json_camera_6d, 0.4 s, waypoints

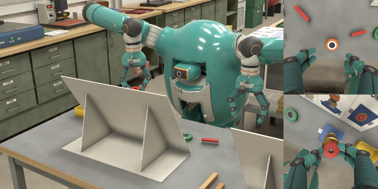R -23 -25 1421, 5 94 35, -100 2 7, 33, tips 0 -26 145, 12 24 146, -12 25 146. L 359 70 1248, 5 93 35, -82 -17 55, 78, tips 0 48 145, 12 -47 147, -12 -47 147. Base. Camera 637, -5 -93 -35
{"right": {"position": [-0.023, -0.025, 1.421], "rotation": [-0.061, 0.350, -0.935, -0.997, 0.024, 0.073], "gripper": 0.033, "thumb": [0.000, -0.026, 0.145], "index": [0.012, 0.024, 0.146], "middle": [-0.012, 0.025, 0.146]}, "left": {"position": [0.359, 0.070, 1.248], "rotation": [-0.572, 0.314, -0.758, -0.819, -0.166, 0.549], "gripper": 0.078, "thumb": [0.000, 0.048, 0.145], "index": [0.012, -0.047, 0.147], "middle": [-0.012, -0.047, 0.147]}, "base": [0.000, 0.000, 0.000]}

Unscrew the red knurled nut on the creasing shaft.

{"right": {"position": [-0.023, -0.026, 1.420], "rotation": [0.718, 0.209, -0.664, -0.695, 0.278, -0.663], "gripper": 0.018, "thumb": [0.000, 0.002, 0.134], "index": [0.012, 0.003, 0.139], "middle": [-0.012, 0.003, 0.139]}, "left": {"position": [0.360, 0.071, 1.248], "rotation": [-0.572, 0.315, -0.758, -0.819, -0.166, 0.549], "gripper": 0.078, "thumb": [0.000, 0.048, 0.145], "index": [0.012, -0.046, 0.147], "middle": [-0.012, -0.046, 0.147]}, "base": [0.000, 0.000, 0.000]}
